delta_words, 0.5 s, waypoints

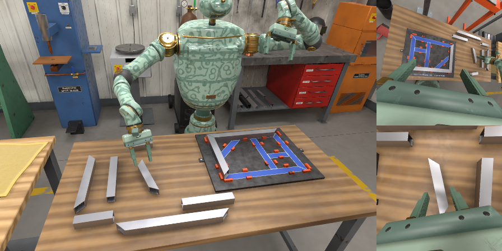R -167 651 740, 23 89 -41, -88 1 -47, 52. L 405 282 1037, -16 82 -55, -97 -24 -7, 110. Base. Camera 739, 2 54 84, 100 -3 0

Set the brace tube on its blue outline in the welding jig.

R right 11 down 57 near 20 ccw 1 L near 1 B500500500
